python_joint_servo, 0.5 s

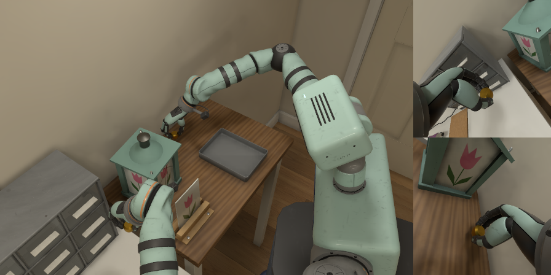R joints 89 84 -83 98 103 -45 21, 599 -303 61, -1 0 -100, 89 46 -1, 20, tips 11 23 104, 20 54 106, 5 56 105. L joints 90 62 -49 109 99 -104 88, 573 144 196, 0 0 -100, -99 16 0, 19, tips 13 -22 104, 21 -54 105, 5 -55 105. Torso joints 153. Base. Camera 282 552 990, 16 -67 -72, -97 -23 0
right.servo_j([1.561, 1.458, -1.455, 1.714, 1.800, -0.783, 0.366])
right.gripper.move(0.020)
right.move_thumb(0.011, 0.023, 0.104)
right.move_index(0.020, 0.054, 0.106)
right.move_middle(0.005, 0.056, 0.105)
left.servo_j([1.566, 1.077, -0.857, 1.909, 1.728, -1.823, 1.544])
left.gripper.move(0.019)
left.move_thumb(0.013, -0.022, 0.104)
left.move_index(0.021, -0.054, 0.105)
left.move_middle(0.005, -0.055, 0.105)
torso.move(0.153)
base.move(0.000, 0.000, 0.000)

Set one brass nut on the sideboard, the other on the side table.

right.servo_j([1.511, 1.414, -1.513, 1.689, 1.703, -0.664, 0.364])
right.gripper.move(0.005)
right.move_thumb(0.013, 0.035, 0.101)
right.move_index(0.019, 0.047, 0.104)
right.move_middle(0.005, 0.050, 0.103)
left.servo_j([1.261, 1.046, -0.865, 1.959, 1.389, -1.585, 1.404])
left.gripper.move(0.005)
left.move_thumb(0.015, -0.036, 0.100)
left.move_index(0.019, -0.047, 0.103)
left.move_middle(0.005, -0.049, 0.102)
